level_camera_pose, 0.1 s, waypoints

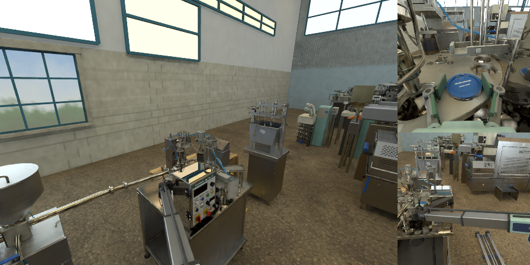R -76 737 1198, 78 3 63, 63 0 -78, 73. Base. Camera 1752, 0 29 96, 100 0 0
R481684550578503563563500422073 B500500500

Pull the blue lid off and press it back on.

R481686550578503563563500422064
